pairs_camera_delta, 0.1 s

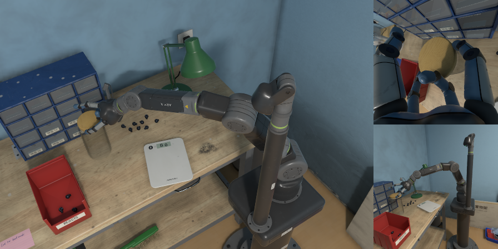R -355 -17 1444, -74 30 60, 64 60 49, 49, tips 0 -86 147, 55 1 153, 0 -20 94, -53 0 153. Camera 1262, -5 -66 -75

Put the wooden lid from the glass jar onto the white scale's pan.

position x=+47 y=-2 z=-24 rotation rx=-0.3 ry=-2.6 rz=-3.7 grip=-1 thumb thumb_x=+0 thumb_y=+0 thumb_z=+0 index index_x=-16 index_y=+0 index_z=-1 middle middle_x=+0 middle_y=+0 middle_z=+0 ring ring_x=+15 ring_y=+0 ring_z=-1
